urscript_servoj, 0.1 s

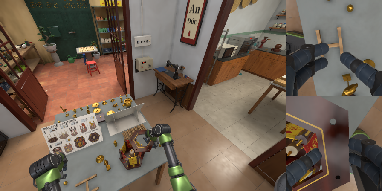R joints -7 8 98 30 -79 132, 550 -114 1035, 0 -1 -100, -56 -83 0, 34, tips 0 -25 145, 12 26 146, -12 25 146. L joints 32 -5 120 9 -79 154, 412 434 1073, -8 12 -99, 99 14 -7, 16, tips 0 17 145, 12 -16 147, -12 -16 147. Torso joints 822. Base. Head -6 38. Camera 119 -9 1841, 78 -9 -61, -11 -99 0
servoj([-0.1145, 0.1476, 1.7104, 0.5149, -1.3859, 2.3067]) # right
rq_move(187) # right
set_thumb([0.000, -0.025, 0.145]) # right
set_index([0.012, 0.026, 0.146]) # right
set_middle([-0.012, 0.025, 0.146]) # right
servoj([0.5640, -0.0904, 2.1022, 0.1545, -1.3842, 2.6892]) # left
rq_move(223) # left
set_thumb([0.000, 0.017, 0.145]) # left
set_index([0.012, -0.016, 0.147]) # left
set_middle([-0.012, -0.016, 0.147]) # left
set_torso([0.822])
set_base([0.000, 0.000, 0.0000])
set_head([-0.1104, 0.6601])

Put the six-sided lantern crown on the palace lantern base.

servoj([-0.1928, 0.2784, 1.5073, 0.5449, -1.3399, 2.2246]) # right
rq_move(217) # right
set_thumb([0.000, -0.003, 0.137]) # right
set_index([0.012, 0.005, 0.139]) # right
set_middle([-0.012, 0.006, 0.139]) # right
servoj([0.5649, -0.0911, 2.1030, 0.1555, -1.3845, 2.6886]) # left
set_thumb([0.000, 0.016, 0.145]) # left
set_index([0.012, -0.016, 0.146]) # left
set_base([0.000, 0.000, 0.0001])
